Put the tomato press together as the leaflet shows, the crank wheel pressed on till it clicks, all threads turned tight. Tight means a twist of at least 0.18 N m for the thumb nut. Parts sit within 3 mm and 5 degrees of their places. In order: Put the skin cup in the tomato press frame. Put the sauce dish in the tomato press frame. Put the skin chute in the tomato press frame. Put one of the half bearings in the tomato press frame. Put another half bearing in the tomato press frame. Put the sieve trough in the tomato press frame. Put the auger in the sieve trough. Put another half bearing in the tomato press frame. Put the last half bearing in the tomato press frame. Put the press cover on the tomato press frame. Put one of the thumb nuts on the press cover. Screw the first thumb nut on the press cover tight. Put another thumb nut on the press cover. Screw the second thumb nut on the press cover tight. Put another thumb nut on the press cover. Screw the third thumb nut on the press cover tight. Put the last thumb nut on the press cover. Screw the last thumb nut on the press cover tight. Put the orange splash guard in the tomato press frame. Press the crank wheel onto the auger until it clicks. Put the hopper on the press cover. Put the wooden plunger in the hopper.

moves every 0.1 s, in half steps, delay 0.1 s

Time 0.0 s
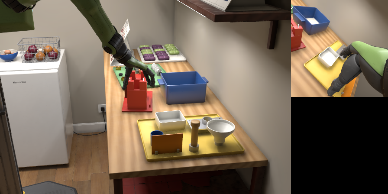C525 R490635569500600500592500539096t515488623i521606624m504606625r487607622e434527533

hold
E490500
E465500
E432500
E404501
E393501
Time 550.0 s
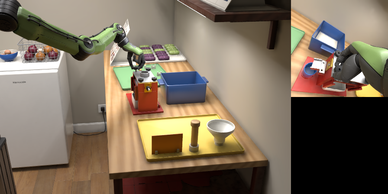C525 R487647664502600497600497492017t516527624i524557625m506560625r490543556e428603600

R499514499
hold
Rt501516496i497490497m500493497
Rt501518495m500492496
R500502500t501520494i497488496m500491496
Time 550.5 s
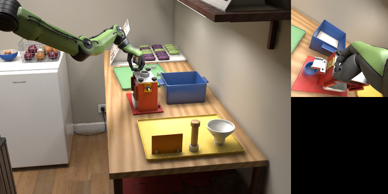C525 R487649664502600497600497492017t515527624i523557626m506561625r490543556e428604600

Rt502521494m500490496
hold
Rt501511497i499494498m500495498
Rt500499500i499500500m499500500
Rt500498500i500502500m500502500
Rt500497500i500503500m500503500
Rt500497500i500504500m500504500
Rt500493500i500512500m500508500r500499502
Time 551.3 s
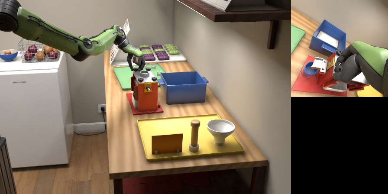C525 R487649664502600497600497492023t515524624i523560626m506564625r490543556e428604600

Rt500496500i500512500m500508500r500498506
Rt500499500r500497507
Rr500498506
Rr500499505
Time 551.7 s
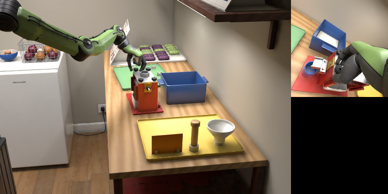C525 R487649664502600497600497492036t515521624i523572626m506572625r490540563e428604600

Rr500500503
hold
hold
R485496514506498500500
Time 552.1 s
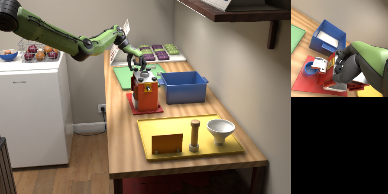C525 R487649664502600497600497492036t515521624i523572626m506572625r490540566e428604600

R474494525508498500500
R480496514503498500500
R492498494497500500500
R495500483494502500500
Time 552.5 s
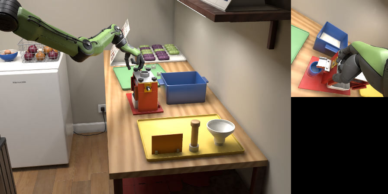C525 R483649666503600499600497494038t515521624i523572626m507575626r490540566e427605600

R494500479493502498500m499496499
R495500477492502500500m499494499
R498500477492502500500
R496500479492502500500i500498499m499494499
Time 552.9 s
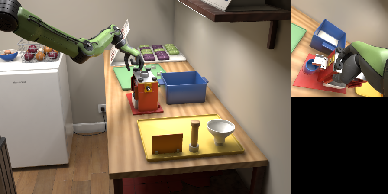C525 R483649662503600493600496493037t515521624i524575626m506571625r490540566e428605598

R498500480494502500500i500496499m500496499
R520500489i499494499m500501500
R541498500503500500500i499494499
R532498514506500500500
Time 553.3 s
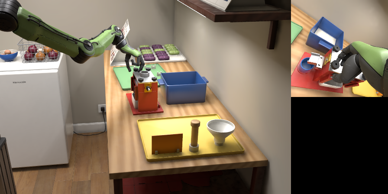C525 R487649660503600492600496492034t515521624i524571625m506570625r490540566e429604598

R509500522508498500500i500501500
R502500526510498502500t501503500
R502500526510498502500t503504500
R482500525508498500500t504505499m500501500
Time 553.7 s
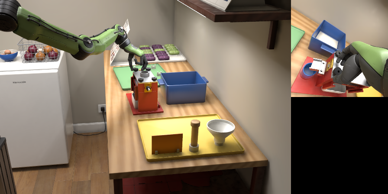C525 R488649665502600498600498493038t513518625i524571625m506571625r490540566e428602601

R461500517
R467500500500500500500t501501500
R488500487496502498500
R496500481494502500500
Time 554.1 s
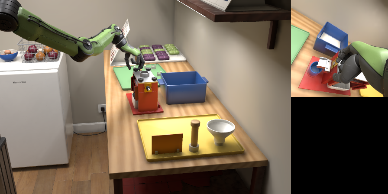C525 R483649666503600499600497493036t516522624i524571625m506575626r490540566e427605599

R495500480492502500500t499499500m500496499
R495500480492502500500m500495499
R498500480493502498500m500494499
R496500479493502498500
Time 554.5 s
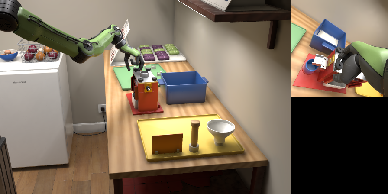C525 R483649662503600494600497492037t515522624i524574625m506572625r490540566e428605598

R498500480493502498500i499497500m500496500
R520498489497502500500m500500501
R541498503501500501500i499494500m500502500
R532498514507498502500i500497500
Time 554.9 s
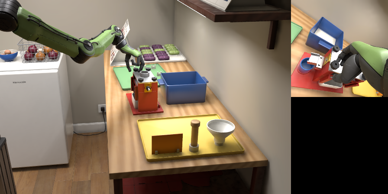C525 R488649660503600493600497492035t514521624i523571626m506571625r490540566e429604598

R509500522508498500500i500500499
R502500526508498500500t502503500i500501500m500501500
R502500526510498502500t504504500
R482500525508500500500t505505500
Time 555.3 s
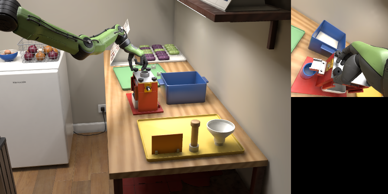C525 R488649666502600499600498493037t514519625i524571625m506572625r490540566e428602601

R463500519t505506500
R467500500500500500500t501502500
R486498488496500498500t499500500
R495500480493502498500t499498500
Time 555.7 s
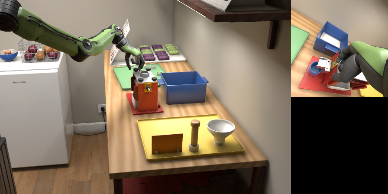C525 R483649666502600499600497493035t516523624i524571626m507575626r490540566e427605600

R495500480492502500500m499496499
R495500480492502500500m499495499
R498500480493502498500m499494499
R496500479493502498500
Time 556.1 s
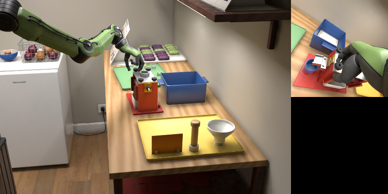C525 R483649662503600494600496492036t515522624i524575626m506571625r490540566e428605598

R498498480494502500500
R520498489m500501500
R541498503501500501500i499495499
R531498515506498500500
